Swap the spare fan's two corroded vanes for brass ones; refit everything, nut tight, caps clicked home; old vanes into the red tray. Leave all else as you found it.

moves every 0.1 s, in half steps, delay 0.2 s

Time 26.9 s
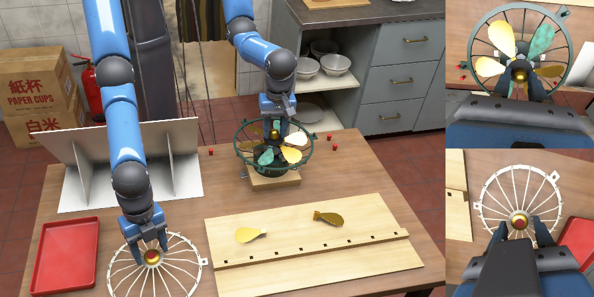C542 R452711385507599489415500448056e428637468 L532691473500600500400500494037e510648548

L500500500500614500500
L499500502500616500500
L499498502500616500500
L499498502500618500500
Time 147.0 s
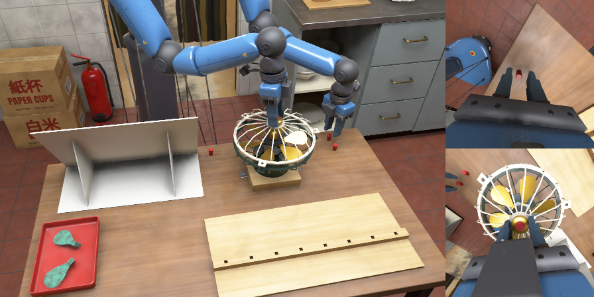C542 R533678472513599494459500409037e456646506 L587721511499600500554500416032e528650564

R499512502 L498522499
R499510502 L500520500
R497506500 L500512500
hold
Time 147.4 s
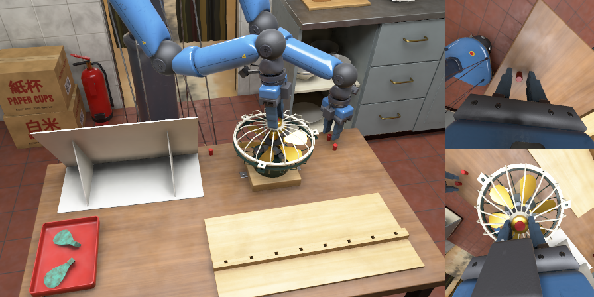C542 R532680472513599494459500409037e455647506 L586725511499600500554500416032e529650563

R500498500
L499498502498502499468
hold
L500500500500500500500
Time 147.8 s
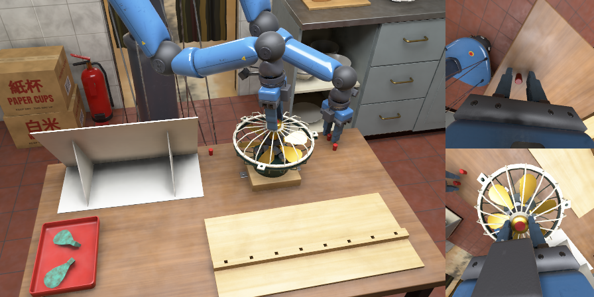C542 R532681472513599494459500409037e455647506 L586726511500600500554500416032e528650564

L500500500
hold
hold
L499496502
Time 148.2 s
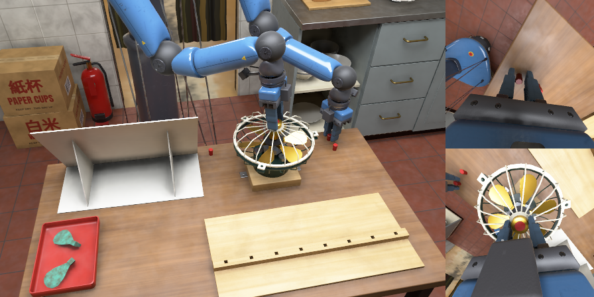C542 R532681472513599494459500409037e455647506 L586726511500600500553500415014e528650564

L499486502
L500478500
L500486500
hold
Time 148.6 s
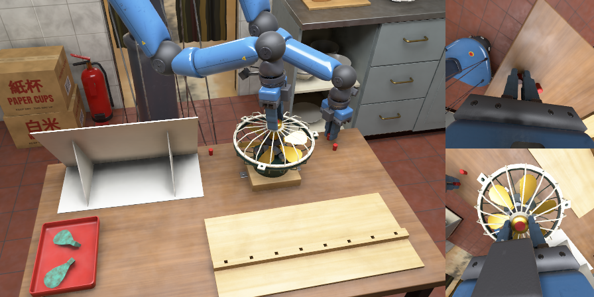C542 R532681472513599494459500409037e455647506 L586724511500600500553500415013e528650564

hold
L500498500
hold
R499506502
R499512502
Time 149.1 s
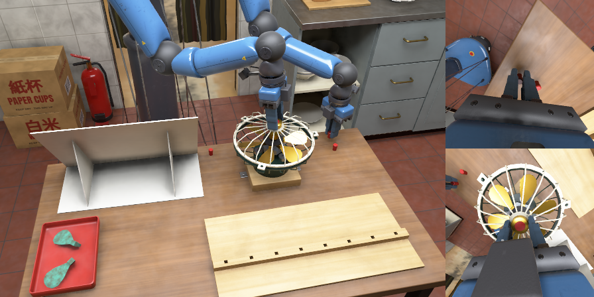C542 R532681472513599494459500409037e455647506 L586723511500600500553500415013e528650564

R499514502
R499512502
R499504502
R499500502500500500515
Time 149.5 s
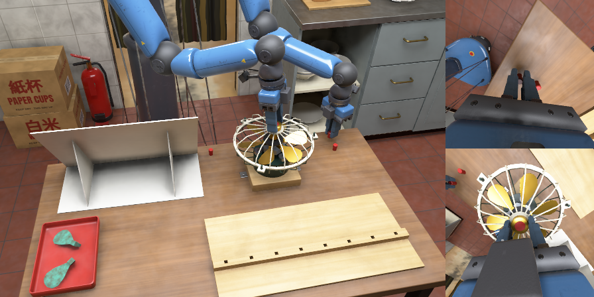C542 R532683472513599494459500409037e455647507 L586723511500600500553500415013e528650564

R500498500
hold
hold
hold
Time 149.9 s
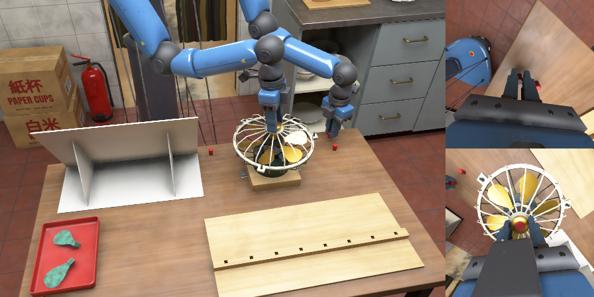C542 R532683472513599494459500409042e454647507 L586723511500600500553500415013e528650564

hold
R500496500500500500480 L498496499
R497478500500498500500 L495476493500504500500
R489460504499494502500 L489452485500508500500
R459460517497478500500 L477426466500514500500
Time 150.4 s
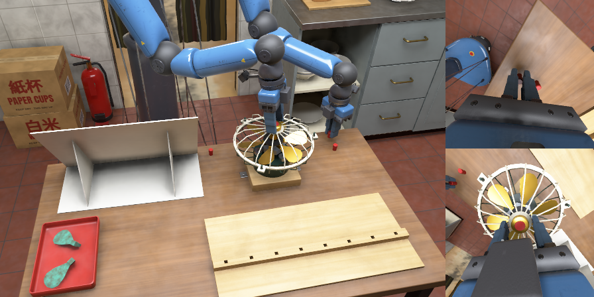C542 R532682472513599494460500409052e455647507 L586722511500600500553500415013e527650564

R424476532494462500500 L462406446500518500500
R395506541493454502500 L452398431502522501500
R383536546495452503500 L445402423502524501500
R383560546499452510500 L444410416500524500500
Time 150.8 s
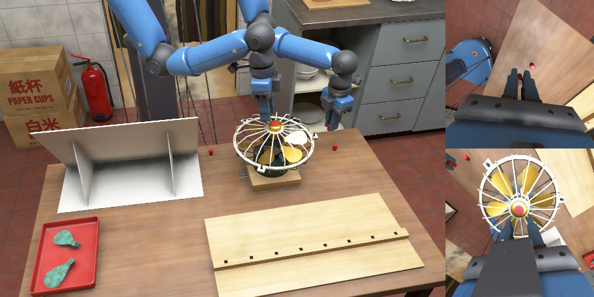C542 R521675477514599493479497402032e444653511 L580705502500600500543499410013e526649560

R389578544501456517500 L444422416500526500500
R403594540504460520500 L453450427502524501500
R417606534504464517500 L465482443500520503500
R438614525504472511500 L480512469499512502500
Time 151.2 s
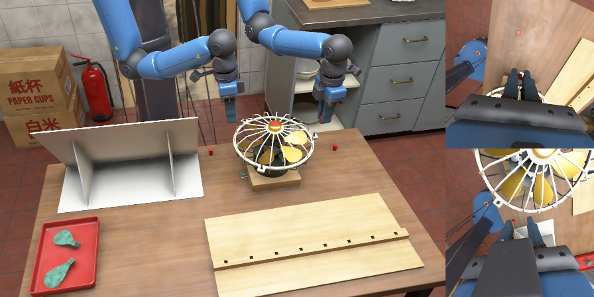C542 R496690487508600497514496401032e421659521 L568686484501600500525500403013e525644548

R456614520502478507500 L492528491
R475592513500486503500 L498522499498502499500
R490562505500494500500
R497530500500498500500
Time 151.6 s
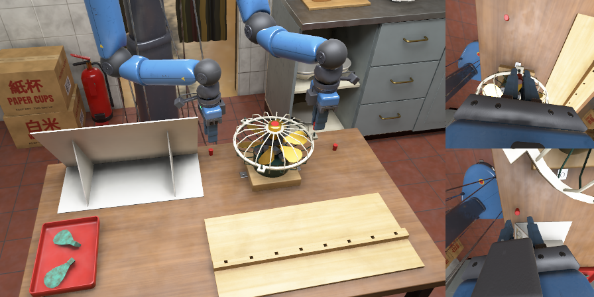C542 R483714492500600500534500406032e411660526 L564689478500600500517500402013e524643546

hold
R500500500
hold
R500502500
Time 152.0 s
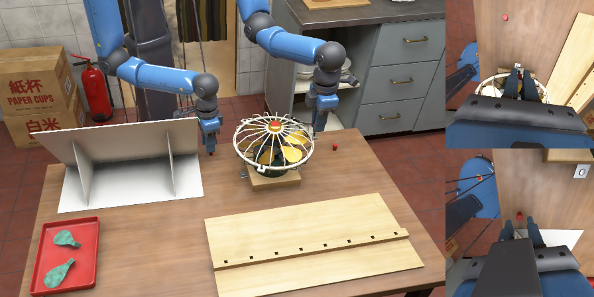C542 R483720492500600500536500407032e410660526 L564689478500600500517500401013e524643546

R500510500 L500504503500500503500
R500522500 L500510503
R500526500 L500514500
R501522498500498500468 L498514499
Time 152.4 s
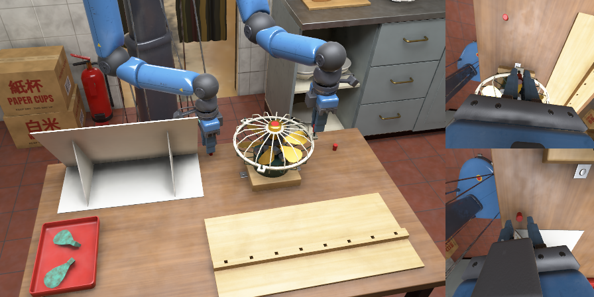C542 R483722492500600500536500407032e411660526 L564690478499600500517500401013e524643546

R500514500 L499508502
L499502502
hold
hold
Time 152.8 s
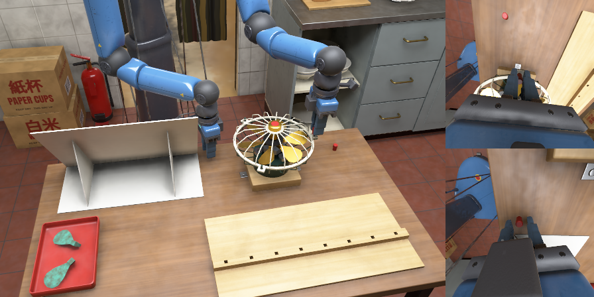C542 R483726492500600500536500407018e411660526 L564692478499600500517500401013e524644547

hold
R500496500
R500478500
R501452498
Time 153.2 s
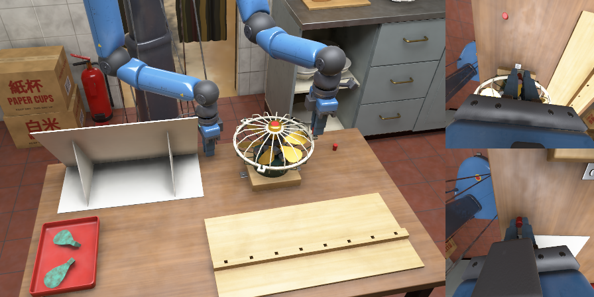C542 R483726492500600500537500407013e411660526 L564692478499600500517500401013e524644547

R507418492500494500500
R513392482500486500500
R525384466500480500500
R539386449498474499500
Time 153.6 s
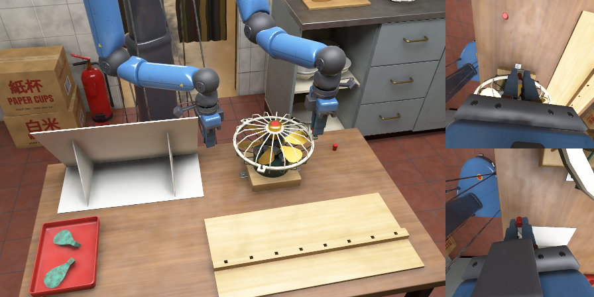C542 R484709490501600500541499409013e413660525 L564692478499600500517500401013e524644547

R556398430494468492500
R568412413489464485500
R575432403488460489500
R576452399491456498500
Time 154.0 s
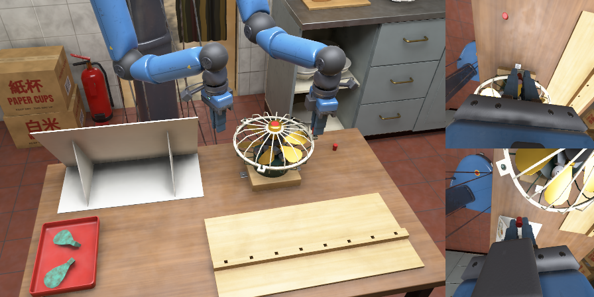C542 R496687476507600496561493421013e428658516 L564692478499600500517500401013e524644547

R576472399501454508500
R574490400507454517500
R568514408505456515500
R559536421502460507500
